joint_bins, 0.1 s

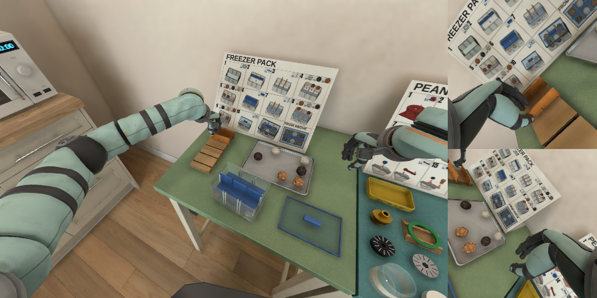R joints 131 80 -128 127 -131 56 -111, 482 -238 153, 0 0 -100, 100 0 0, 18, tips 13 24 105, 20 54 105, 6 55 106. L joints 71 45 -55 78 75 -71 52, 650 162 54, 0 0 -100, -96 26 0, 16, tips 12 -25 105, 20 -54 105, 5 -53 105. Torso joints 235. Base. Camera 149 16 500, 67 15 -72, 19 -98 -3

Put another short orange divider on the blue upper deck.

128 128 128 128 128 128 128 56 128 128 128 128 128 128 128 128 128 127 127 128 127 126 129 128 23 128 128 128 128 129 128 128 128 128 128 128 128 128
